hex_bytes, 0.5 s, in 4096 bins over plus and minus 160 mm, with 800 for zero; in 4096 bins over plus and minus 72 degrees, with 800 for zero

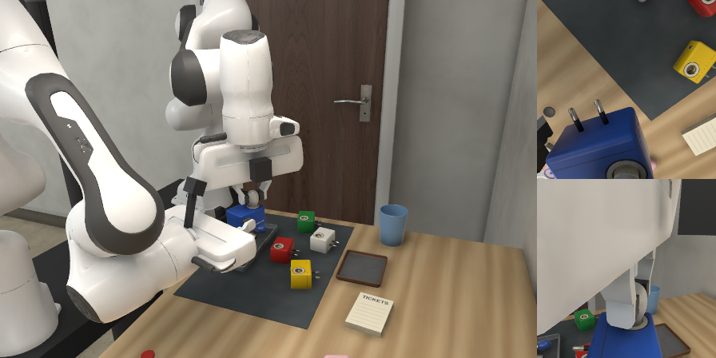R -78 350 676, 68 -8 73, 73 0 -68, 66. L -41 320 710, 0 100 -1, 89 0 46, 21. Camera 577, -1 38 93, 100 3 0

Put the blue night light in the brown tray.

8247FA5A38008008002DC87FC898BB7FA7FF7D2D9C
